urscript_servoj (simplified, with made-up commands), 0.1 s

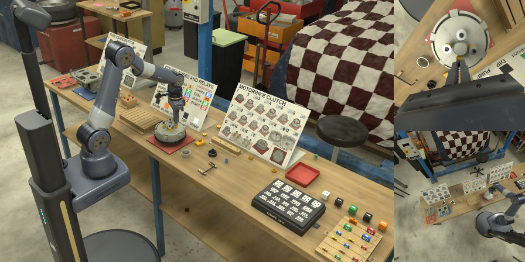R joints 4 33 87 0 60 -159, 508 -30 130, 0 0 -100, 42 91 0, 8. Torso joints 528. Base. Camera -565 -1216 1099, 60 58 -55, 70 -72 0
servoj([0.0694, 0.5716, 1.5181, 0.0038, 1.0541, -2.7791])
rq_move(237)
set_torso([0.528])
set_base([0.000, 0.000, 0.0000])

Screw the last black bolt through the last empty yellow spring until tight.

servoj([0.0691, 0.5807, 1.5234, 0.0018, 1.0401, -2.7777])
rq_move(254)
set_base([0.000, 0.000, -0.0001])
